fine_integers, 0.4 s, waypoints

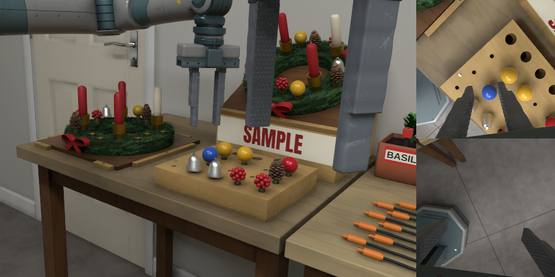R 456 -394 269, 0 0 -100, 0 -100 0, 128. L 604 171 144, -1 1 -100, 100 -4 -1, 41. Base. Camera 244 -697 358, 38 89 -26, 92 -38 4
45647,-39357,26866,-31408,0,37,12800,60425,17098,14355,-22586,-21686,-41,4131,0,0,0

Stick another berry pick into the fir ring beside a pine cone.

45635,-39397,26849,-31399,0,32,12800,61569,1604,10739,-21940,-22447,-50,4131,-2,9,-4
